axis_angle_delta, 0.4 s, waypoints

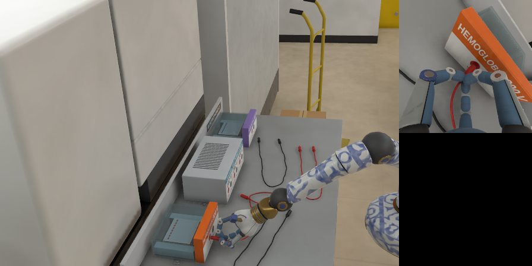R 695 359 44, 78 19 -60, 32 -94 11, 0, tips 0 -10 133, 3 2 128, -9 6 133. Base. Camera 326 1571 1109, 28 -84 -47, -96 -28 -7

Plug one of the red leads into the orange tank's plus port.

position: 0.2 0.0 0.0; rotation: 0.23 -0.90 -0.37 0.2; gripper: 1.8; thumb: 0.0 2.1 -1.9; index: -2.0 -1.2 -2.2; middle: 2.7 -1.6 -3.0
base: 0.0 0.0 0.0
